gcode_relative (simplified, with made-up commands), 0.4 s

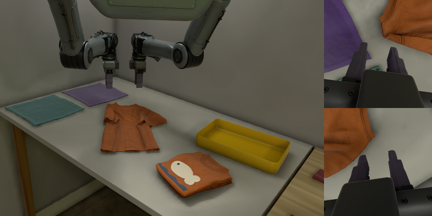R 509 -67 118, 0 0 -100, 100 2 0, 35. L 507 75 119, 0 0 -100, -100 -2 0, 36. Base. Camera -877 160 612, 89 -23 -40, -22 -97 6

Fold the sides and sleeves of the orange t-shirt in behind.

T1 G91 G1 X-9.2 Y-0.6 Z32.2
T2 G91 G1 X-9.2 Y0.2 Z31.8 A-0.1 B-0.2 C0.0 S36.1
